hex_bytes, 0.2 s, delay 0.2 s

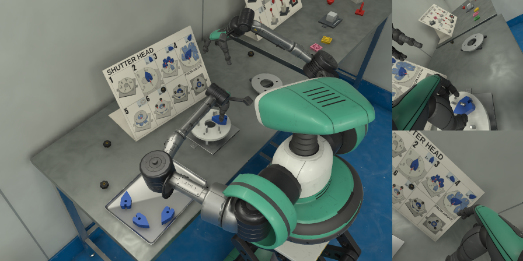R 83 932 1202, 0 100 -1, -75 1 66, 96, tips 15 -12 123, 23 106 124, 6 106 125, -10 40 66, -21 39 60. L 103 1050 1006, -1 100 1, -20 1 -98, 26, tips 14 -19 124, 15 -74 125, 6 -45 64, -10 -43 57, -22 -41 51. Base. Camera 1152, 0 75 66, 100 0 0

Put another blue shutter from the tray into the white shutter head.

8008008008008008000008008008008008008008008008008008008008008008006F1A827EE7FE7FC8839788008008008008008008007F78248017E87FD7F27FB7FC800800800
